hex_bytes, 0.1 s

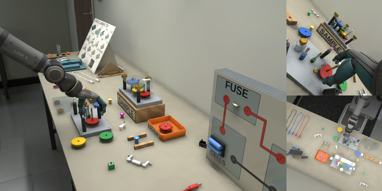R -193 459 893, 3 100 2, 91 -4 42, 57, tips 13 4 105, 18 74 105, 4 74 105. Base. Camera 1321, 0 40 92, 100 1 0

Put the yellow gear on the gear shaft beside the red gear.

7A77BE7938008008004A0800800800800800800800800800800800800
